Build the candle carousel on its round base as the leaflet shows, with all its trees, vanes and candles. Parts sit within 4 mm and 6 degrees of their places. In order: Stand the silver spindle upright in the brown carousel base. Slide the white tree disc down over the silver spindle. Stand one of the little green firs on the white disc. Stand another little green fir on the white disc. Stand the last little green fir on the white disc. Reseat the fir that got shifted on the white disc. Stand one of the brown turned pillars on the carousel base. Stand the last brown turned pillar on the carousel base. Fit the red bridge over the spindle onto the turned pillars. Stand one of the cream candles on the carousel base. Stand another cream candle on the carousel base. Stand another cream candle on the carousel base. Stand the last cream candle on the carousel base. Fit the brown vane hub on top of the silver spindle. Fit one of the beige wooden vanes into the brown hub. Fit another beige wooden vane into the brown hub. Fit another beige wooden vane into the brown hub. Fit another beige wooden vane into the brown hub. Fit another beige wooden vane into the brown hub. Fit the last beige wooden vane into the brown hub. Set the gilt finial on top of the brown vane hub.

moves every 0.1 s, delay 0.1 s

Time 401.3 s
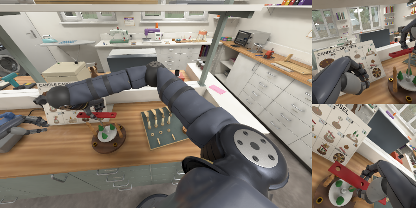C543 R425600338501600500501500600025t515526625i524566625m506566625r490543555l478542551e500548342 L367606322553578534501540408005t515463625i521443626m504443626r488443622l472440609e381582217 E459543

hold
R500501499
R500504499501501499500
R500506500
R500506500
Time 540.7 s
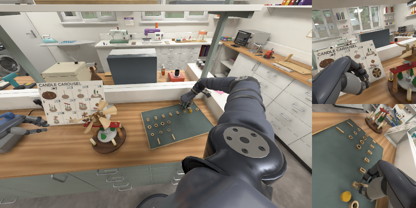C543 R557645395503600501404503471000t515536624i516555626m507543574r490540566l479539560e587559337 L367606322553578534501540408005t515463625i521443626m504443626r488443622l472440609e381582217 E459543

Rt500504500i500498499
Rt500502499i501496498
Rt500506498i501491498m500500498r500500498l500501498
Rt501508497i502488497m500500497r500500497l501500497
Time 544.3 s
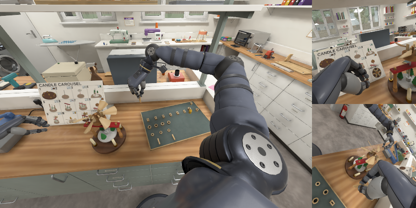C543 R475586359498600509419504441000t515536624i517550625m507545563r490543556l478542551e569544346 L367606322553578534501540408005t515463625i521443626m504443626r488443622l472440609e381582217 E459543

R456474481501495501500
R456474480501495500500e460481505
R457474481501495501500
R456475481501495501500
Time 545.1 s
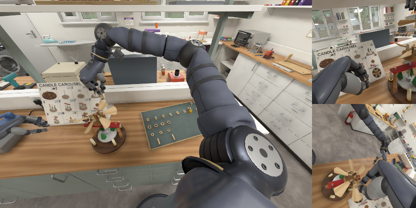C543 R435569342495599512430505429000t516536624i517550625m507545563r490543556l478542551e532532349 L367606322553578534501540408005t515463625i521443626m504443626r488443622l472440609e381582217 E459543

R467539490502494501500e468517498
R473542493502495501500e474519498
R483536496e484517499
R492525498500499501500e493512500
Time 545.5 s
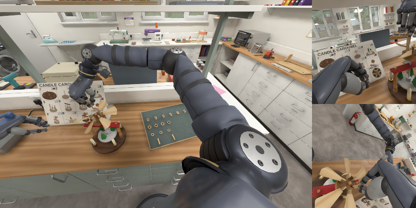C543 R422586338494599513436506423000t516536624i517550625m507545563r490543556l478542551e517538348 L367606322553578534501540408005t515463625i521443626m504443626r488443622l472440609e381582217 E459543

R498513500
hold
hold
hold
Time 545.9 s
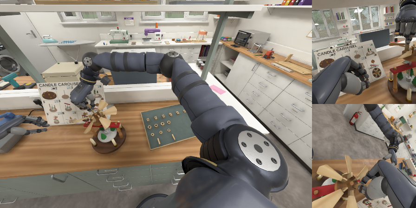C543 R421590338493599513436505423000t516536624i517550625m507545563r490543556l478542551e515541348 L367606322553578534500540408005t515463625i521443626m504443626r488443622l472440609e381582217 E459543

hold
R500501502498501502500
R499503503497501503500
R500505503498501502500
R500506501499500501500
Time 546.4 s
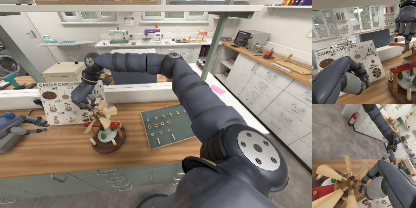C543 R420591339491599511435502424000t516536624i517550625m507545563r490543556l478542551e516542348 L367606322553578534501540409005t515463625i521443626m504443626r488443622l472440609e381582217 E459543

R500505500
R499502499
hold
hold
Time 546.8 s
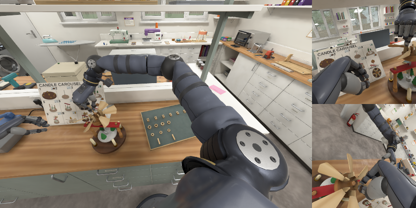C543 R420593339490599510435501424000t516537624i517550625m507545563r490543556l478542551e517544349 L367606322553578534501540408005t515463625i521443626m504443626r488443622l472440609e381582217 E459543

hold
hold
hold
R501501500
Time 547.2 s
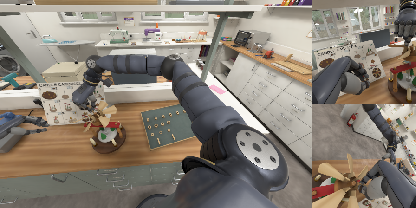C543 R420593339490599510435501424000t516537624i517550625m507545563r490543556l478542551e516544349 L367606322553578534501540408005t515463625i521443626m504443626r488443622l472440609e381582217 E459543

hold
hold
hold
hold
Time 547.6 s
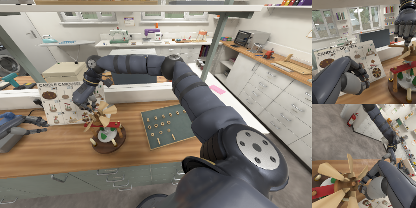C543 R420593339490599510435501424000t516537624i517550625m507545563r490543556l478542551e517544349 L367606322553578534501540409005t515463625i521443626m504443626r488443622l472440609e381582217 E459543

R500498500497501499500
R500496501494501498500
R498495504490501498500
R497495506489501497500
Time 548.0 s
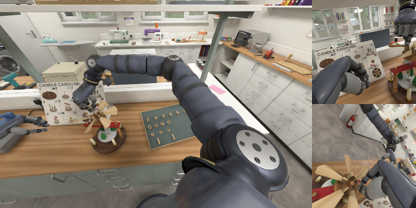C543 R420592339491599506435499424000t516537624i517550625m507545563r490543556l478542551e516545349 L367606322553578534501540409005t515463625i521443626m504443626r488443622l472440609e381582217 E459543

R497497506491501497500
R498499504494500498500
hold
R500499500
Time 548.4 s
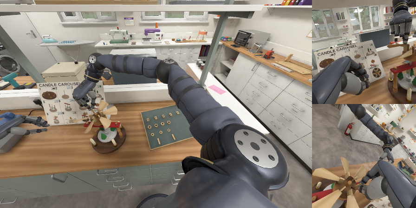C543 R419591341495600493434491426000t516537624i517550625m507545563r490543556l478542551e512547347 L367606322553578534501540408005t515463625i521443626m504443626r488443622l472440609e381582217 E459543

hold
hold
hold
R501501498503500503500
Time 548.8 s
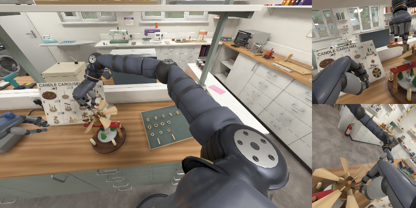C543 R419591341495600492434491425000t516537624i517550625m507545563r490543556l478542551e511548347 L367606322553578534501540408005t515463625i521443626m504443626r488443622l472440609e381582217 E459543

R503501497506499506500
R505500496507498506500e516495504
R505501496506497506500e514494503
R502503497e508500502
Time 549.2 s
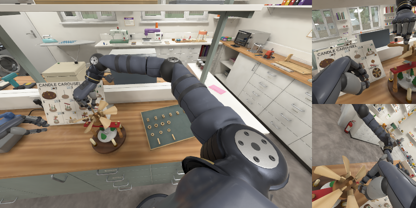C543 R420591340488599500436493423000t516537624i517550625m507545563r490543556l478542551e516546349 L367605322553578534500540408005t515463625i521443626m504443626r488443622l472440609e381581217 E459543

R500505499501500501500
R499505500
R500503501500500500500
hold
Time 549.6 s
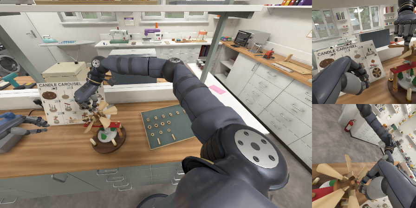C543 R420593339486599502437493423000t516537624i517550625m507545563r490543556l478542551e518547349 L367606322553578534501540408005t515463625i521443626m504443626r488443622l472440609e381582217 E459543

R501500500
hold
hold
hold
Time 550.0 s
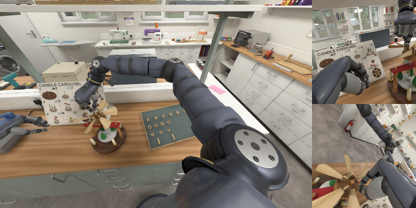C543 R420593339486599502437493423000t516537624i517550625m507545563r490543556l478542551e518547349 L367606322553578534501540408005t515463625i521443626m504443626r488443622l472440609e381582217 E459543

R500502500501501501500
R501505500501501502500
R502506500501501503500
R501505500500502502500
